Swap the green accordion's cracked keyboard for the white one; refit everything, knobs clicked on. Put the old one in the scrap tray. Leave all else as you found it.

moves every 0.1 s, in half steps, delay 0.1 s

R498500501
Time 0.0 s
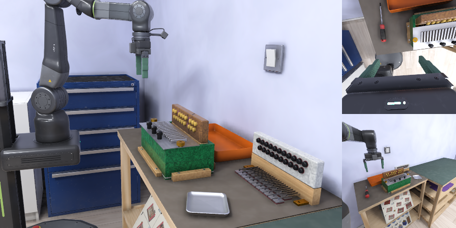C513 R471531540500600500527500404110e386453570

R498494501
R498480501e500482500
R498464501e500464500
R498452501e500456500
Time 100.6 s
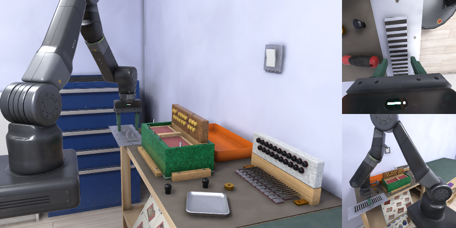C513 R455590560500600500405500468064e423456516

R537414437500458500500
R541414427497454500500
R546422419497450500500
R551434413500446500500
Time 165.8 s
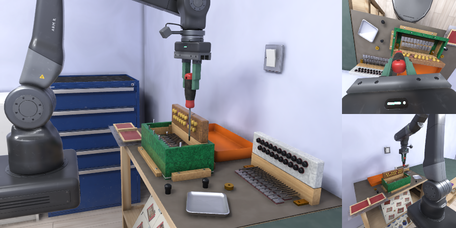C513 R513532466500600500448500586031e428437461

R500526497
hold
hold
hold
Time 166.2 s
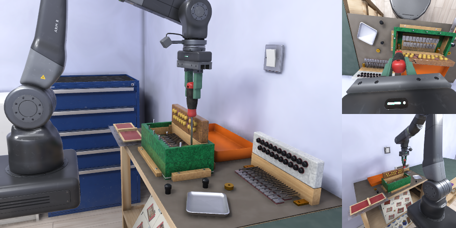C513 R514538465500600500452500588031e431438462

hold
hold
R497498502
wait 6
R497508500
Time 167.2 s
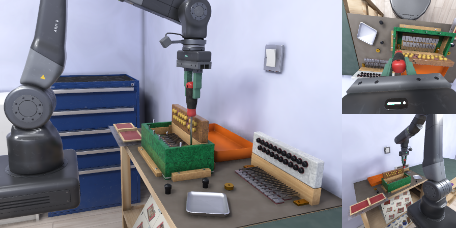C513 R514538465500600500452500588031e431438462

R499516498
R499516498
R497514500
R497512500
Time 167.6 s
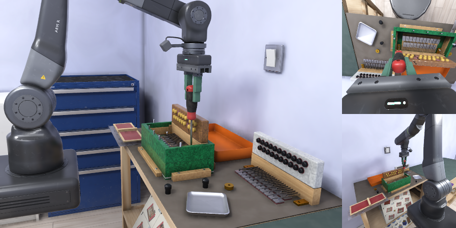C513 R514540465500600500452500588031e432438462

R497510500
R500510497501502502500
hold
R497510500500500500500
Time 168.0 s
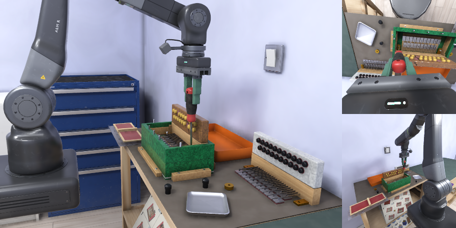C513 R514542465500600500452500588031e433439462

hold
hold
R500508497501454502500
R498508501498408501500
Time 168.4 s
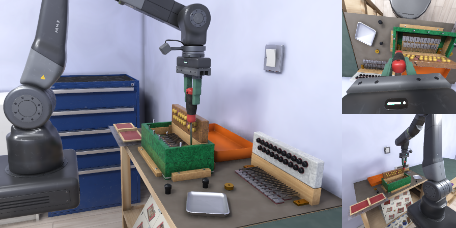C513 R514542465501600500452500588031e433438462

R499508498500394500500
R497508500500392500500
R499508498500390500500
R499508498500390500500
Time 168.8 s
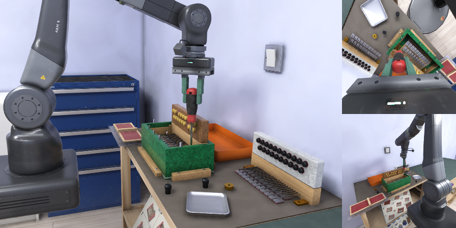C513 R514542465500600500405500533031e433439462

R499508498500392500500
R499508498500392500500
R500508500498390501500
R500508500498390501500
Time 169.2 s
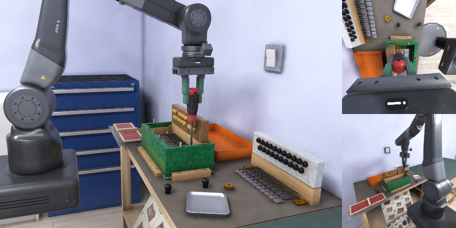C513 R514542464500600501412501453031e433439462

R499508498500390500500
R499508498500392500500
R499508498500392500500
R499508498500390500500
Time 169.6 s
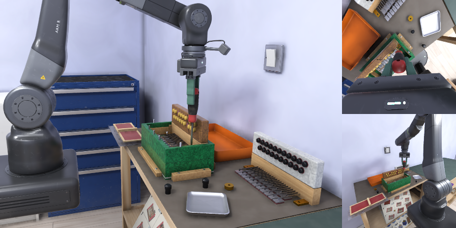C513 R514542464500600501465501406031e433439462

R499508498500390500500
R501508502498392501500
R498508504497392500500
R496508501499390498500
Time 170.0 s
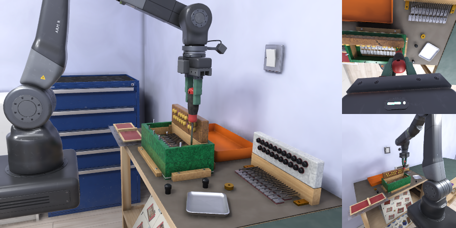C513 R514542464500600501554501416031e434439462

R497508500500390500500
R500508497501390502500
R500508503498390501500
R500508500500392500500
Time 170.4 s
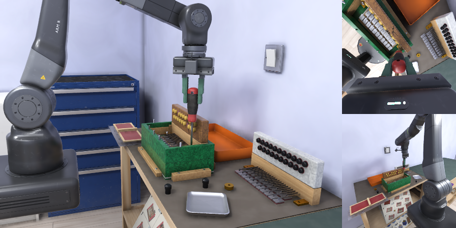C513 R514542465500600501599500483031e433439462

R497508500500392500500
R497508500500392500500
R496508501499390498500
R497508500500390500500
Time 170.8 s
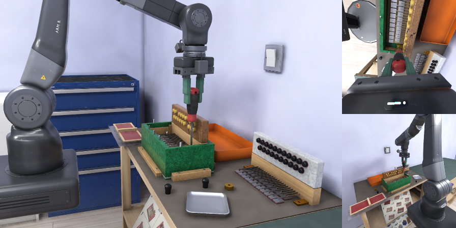C513 R514542465500600500580500560031e433439462

R497508500500390500500
R497508500500398500500
R497508500500436500500
hold
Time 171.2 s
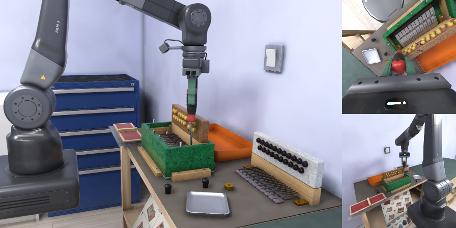C513 R514542465500600500512500599031e433439462

hold
hold
R499498498
R500488503498506501500
R500486503498544501500
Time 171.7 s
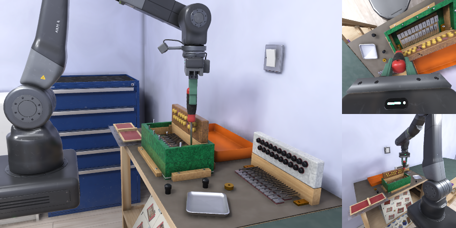C513 R514542465500600501502499600031e433439462

R500492500500584500500
R499498498500602500500
R499500498500604500500
R499498498500604500500
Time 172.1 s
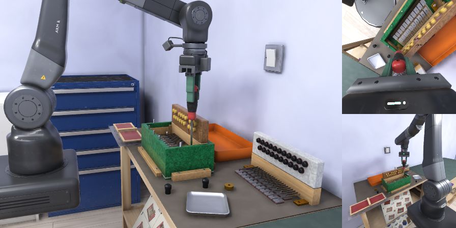C513 R514540465500600500544500590031e432438462

R499498498500604500500
R499498498500606500500
R496500498500606500500
R496500498500604500500
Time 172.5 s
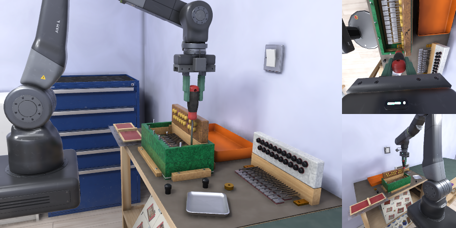C513 R514540465500600500598500522031e433438462

R497498500500604500500
R497498500500606500500
R497498500500606500500
R497498500500604500500
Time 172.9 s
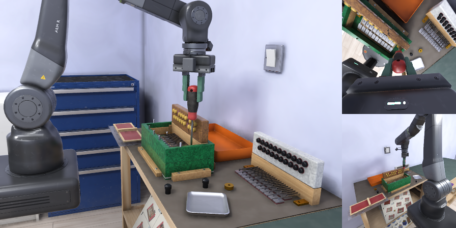C513 R514540464500600500589500454031e432438462

R497498500500604500500
R497498500500606500500
R498498501500606500500
R498500501500604500500
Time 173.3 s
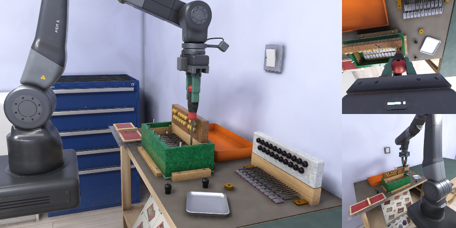C513 R514540464500600500528500404031e432438462

R498500501500604500500
R498498501500606500500
R498498501500606500500
R497498500500604500500
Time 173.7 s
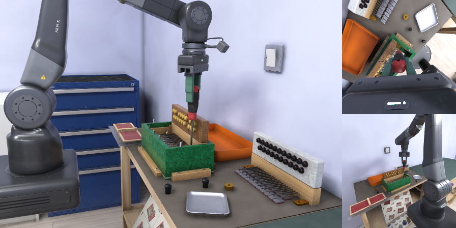C513 R514540465500600500442500419031e432438462

R496498498502604499500
R496498498502606499500
R498500501500598500500
R498508501500560500500
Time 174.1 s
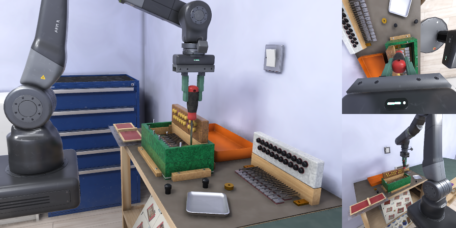C513 R514540464500600501401500485031e432438462

R498516501500514500500
R499512498500460500500
R499506498500416500500
R499506498500396500500
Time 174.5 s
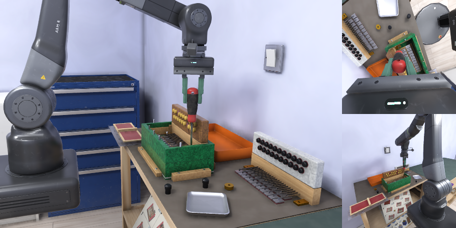C513 R514542464500600500400500498031e433439462

R499506498500394500500
R499506498500394500500
R496506501499392498500
R497506502497392500500
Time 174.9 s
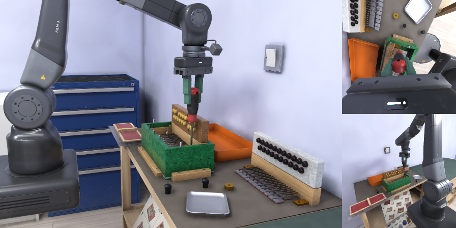C513 R514542464500600501423501436031e433439462

R500506500498392501500
R502506499500392503500
R499506498500394500500
R499506498500394500500
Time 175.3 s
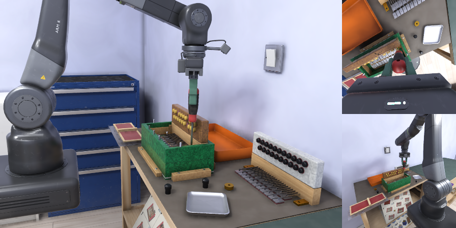C513 R514542464500600500504500400031e433439462

R499506498500392500500
R501506502498392501500
R498506504497394500500
R496506501499394498500
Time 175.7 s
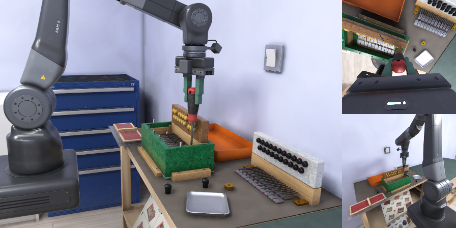C513 R514542464500600501574500433031e433439462

R497506500500392500500
R499506498500392500500
R500506503498392501500
R500506503498394501500
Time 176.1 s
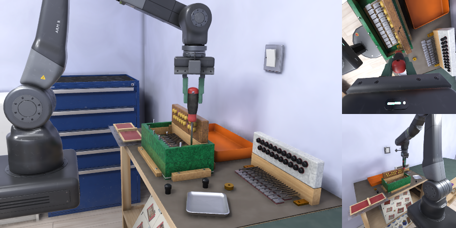C513 R514542465500600501600500507031e433439462

R499506498500394500500
R497506500500392500500
R497506500500392500500
R497506500500392500500
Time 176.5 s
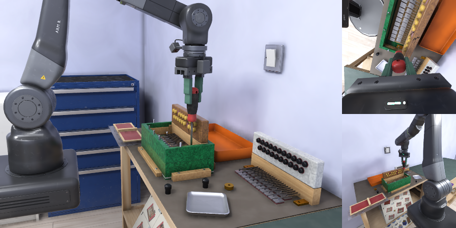C513 R514542465500600500564500576031e433439462

R497506500500400500500
R499506498500438500500
R499506498500478500500
hold
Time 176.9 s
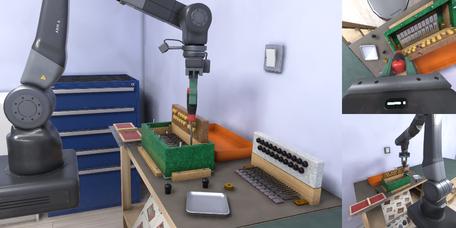C513 R514542465500600500506500600031e433439462

hold
R498496501
R496488501499506498500
R499488498500542500500
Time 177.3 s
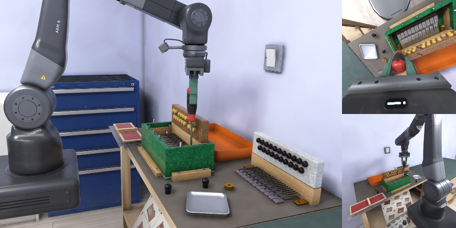C513 R514542465500600501503499600031e433439462

R498494501500582500500
R500498500500602500500
R499498498500606500500
R499498498500604500500
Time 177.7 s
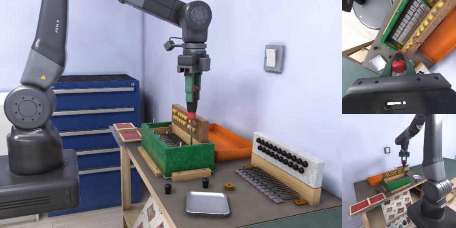C513 R514540465500600500552500585031e432438462

R497498500500604500500
R497498500500606500500
R497498500500606500500
R500500497501604502500
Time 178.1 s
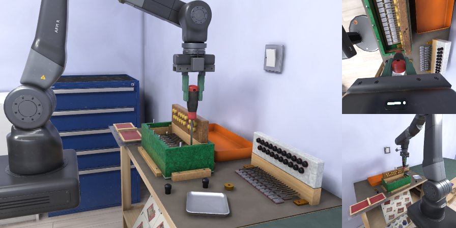C513 R514540465500600500599500512031e432438462

R500500497501604502500
R497498500500606500500
R498498501498606501500
R496498501500604500500
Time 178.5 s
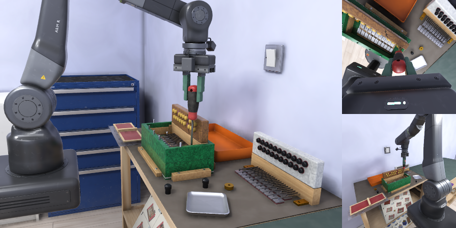C513 R514540464500600500577500437031e432438462

R497500500500604500500
R497498500500606500500
R497498500500606500500
R497498500500604500500
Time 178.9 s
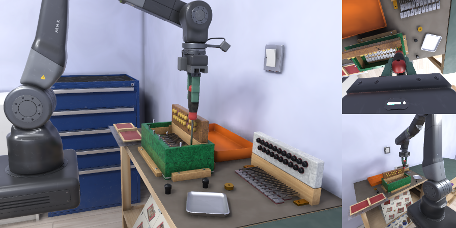C513 R514540464500600500508500400031e432438462

R498498501500604500500
R498498501500606500500
R496500501500606500500
R496498501500604500500
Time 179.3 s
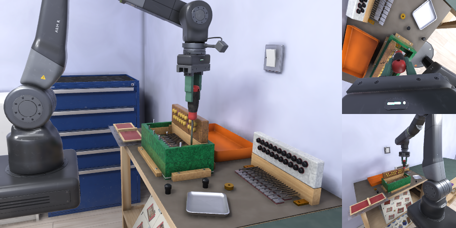C513 R514540464500600500434500425031e432438462

R498498501500604500500
R500498500500606500500
R500500500500598500500
R497508502499560498500
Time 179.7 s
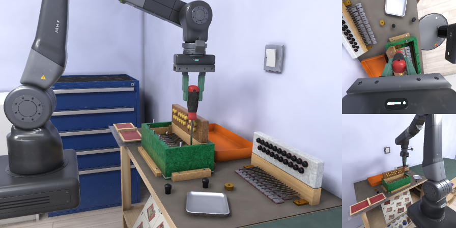C513 R514540465499600500400499494031e432438462

R494516502499514498500
R497510500500460500500
R497506500500416500500
R497506500500396500500
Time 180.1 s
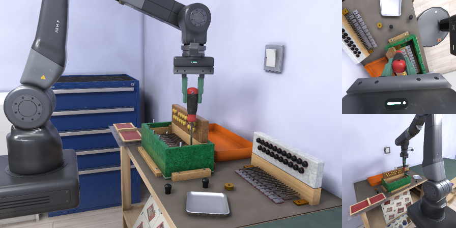C513 R514542465500600500401500490031e433438462

R497506500500392500500
R500506497501394502500
R500506497501394502500
R500506500498392501500
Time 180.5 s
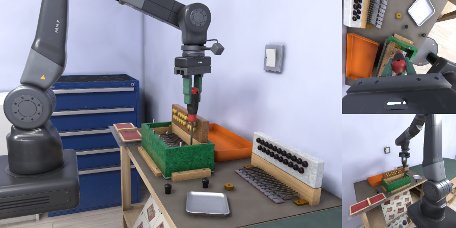C513 R514542464501600500430501428031e433438462

R501506502498392501500
R499506498500394500500
R499506498500394500500
R499506498500392500500
